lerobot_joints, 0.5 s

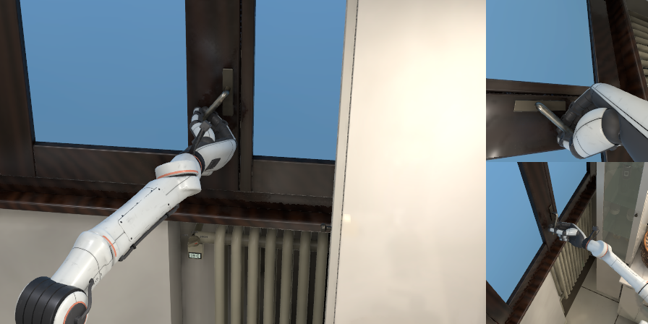R joints 21 4 82 58 20 56, 790 -167 1567, 87 42 27, 50 -72 -47, 0, tips 23 57 176, 32 72 176, 9 67 175, -14 58 82, -30 58 74. Torso joints 538. Camera -961 -475 2315, 89 11 -44, 12 -99 1
{"j1.pos": 20.9, "j2.pos": 4.2, "j3.pos": 81.7, "j4.pos": 57.5, "j5.pos": 19.6, "j6.pos": 55.7, "grip.pos": 0, "thumb_x.pos": 22.6, "thumb_y.pos": 57.3, "thumb_z.pos": 176.1, "index_x.pos": 32.2, "index_y.pos": 71.7, "index_z.pos": 175.7, "middle_x.pos": 9.2, "middle_y.pos": 67.4, "middle_z.pos": 175.1, "ring_x.pos": -14.1, "ring_y.pos": 57.9, "ring_z.pos": 82.0, "little_x.pos": -30.5, "little_y.pos": 58.0, "little_z.pos": 74.2, "t1.pos": 538.4}

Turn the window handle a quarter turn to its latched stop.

{"j1.pos": 25.3, "j2.pos": 6.6, "j3.pos": 81.2, "j4.pos": 74.2, "j5.pos": 21.6, "j6.pos": 16.3, "grip.pos": 0, "thumb_x.pos": 24.3, "thumb_y.pos": 83.7, "thumb_z.pos": 165.5, "index_x.pos": 31.4, "index_y.pos": 65.7, "index_z.pos": 173.2, "middle_x.pos": 8.1, "middle_y.pos": 60.6, "middle_z.pos": 171.4, "ring_x.pos": -15.0, "ring_y.pos": 61.3, "ring_z.pos": 79.3, "little_x.pos": -30.4, "little_y.pos": 59.0, "little_z.pos": 72.2, "t1.pos": 538.3}
